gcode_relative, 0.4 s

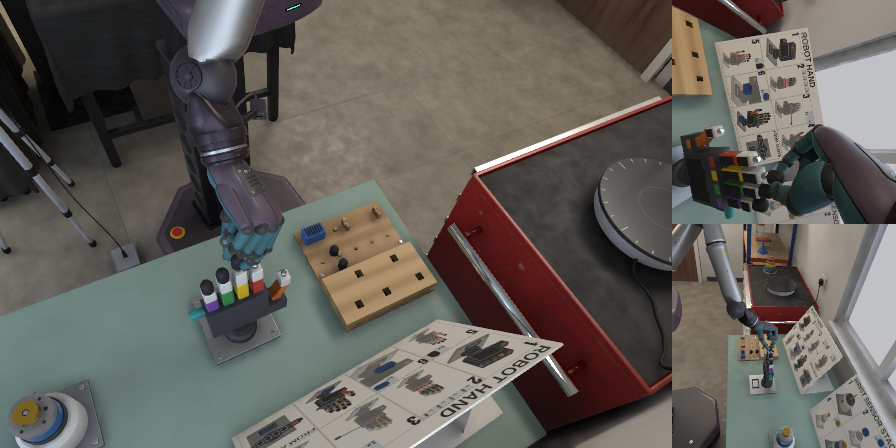R 525 -229 260, 20 -49 -85, 92 39 0, 5, tips 15 32 124, 16 58 125, 7 45 63, -10 43 56, -22 42 51. Base. Camera 816 -347 839, -39 38 -84, 57 81 11

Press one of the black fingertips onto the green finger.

G91 G1 X-0.1 Y0.9 Z-7.2 A-0.1 B0.2 C0.0 S0.0
